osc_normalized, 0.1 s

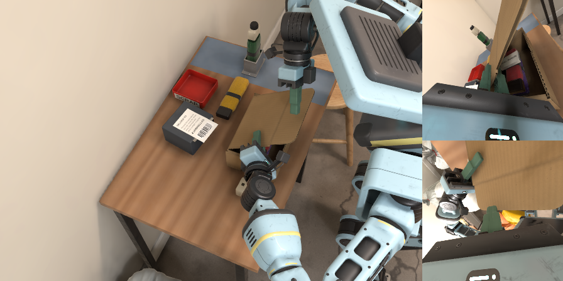R 392 106 1002, -19 49 -85, -21 -87 -45, 0. L 471 153 894, 32 -92 -24, -55 3 -83, 9. Base. Camera 251 804 1944, 27 -47 -84, -91 -40 -7

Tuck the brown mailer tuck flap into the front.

[-0.030, 0.031, -0.057, -0.004, -0.030, 0.029, 1.00, 0.000, 0.000, 0.000, 0.000, 0.000, 0.000, 1.00, 0.000, 0.000, 0.000]
